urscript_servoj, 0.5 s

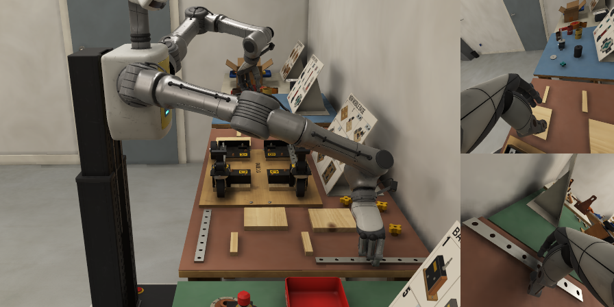R joints 74 52 -98 47 -108 74 -69, 711 -501 829, 0 0 -100, -2 -100 0, 21, tips 15 24 123, 17 76 124, 7 47 80, -11 43 72. L joints 93 99 -94 118 -95 104 -11, 432 482 1073, 28 4 -96, 62 -77 14, 36, tips 14 -24 134, 25 -77 135, 6 -77 135, -11 -77 131. Torso joints 737. Base. Camera 390 -1622 1508, -3 94 -33, 100 3 -2
servoj([1.2836, 0.9011, -1.7082, 0.8271, -1.8884, 1.2978, -1.2054]) # right
rq_move(203) # right
set_thumb([0.015, 0.024, 0.123]) # right
set_index([0.017, 0.076, 0.124]) # right
set_middle([0.007, 0.047, 0.080]) # right
set_ring([-0.011, 0.043, 0.072]) # right
servoj([1.6219, 1.7213, -1.6342, 2.0598, -1.6643, 1.8122, -0.1924]) # left
rq_move(166) # left
set_thumb([0.014, -0.024, 0.134]) # left
set_index([0.025, -0.077, 0.135]) # left
set_middle([0.006, -0.077, 0.135]) # left
set_ring([-0.011, -0.077, 0.131]) # left
set_torso([0.737])
set_base([0.000, 0.000, 0.0000])

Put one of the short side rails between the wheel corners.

servoj([1.2705, 0.8870, -1.7076, 0.8052, -1.8904, 1.2840, -1.2075]) # right
rq_move(204) # right
set_thumb([0.015, 0.025, 0.122]) # right
set_index([0.017, 0.077, 0.124]) # right
servoj([1.6218, 1.7188, -1.6344, 2.0577, -1.6640, 1.8128, -0.1922]) # left
set_middle([0.006, -0.076, 0.135]) # left
set_base([0.000, 0.000, -0.0003])
